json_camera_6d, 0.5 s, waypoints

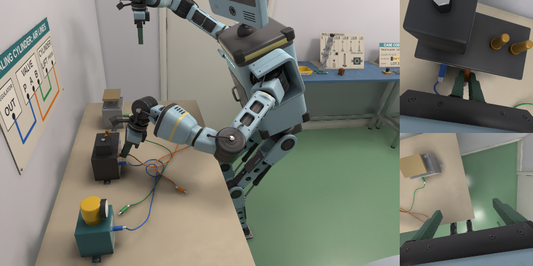R -278 -449 1308, -6 82 57, -18 -57 80, 110. L -281 74 1037, -46 77 44, -18 -57 80, 11. Base. Camera 715, 6 -83 -56
{"right": {"position": [-0.278, -0.449, 1.308], "rotation": [-0.982, 0.051, -0.180, -0.177, -0.568, 0.803], "gripper": 0.110}, "left": {"position": [-0.281, 0.074, 1.037], "rotation": [-0.871, -0.290, -0.396, -0.176, -0.568, 0.804], "gripper": 0.011}, "base": [0.000, 0.000, 0.000]}

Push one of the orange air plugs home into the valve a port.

{"right": {"position": [-0.278, -0.449, 1.308], "rotation": [-0.983, 0.050, -0.179, -0.176, -0.558, 0.811], "gripper": 0.110}, "left": {"position": [-0.281, 0.073, 1.038], "rotation": [-0.870, -0.292, -0.397, -0.176, -0.569, 0.803], "gripper": 0.032}, "base": [0.000, 0.000, 0.001]}
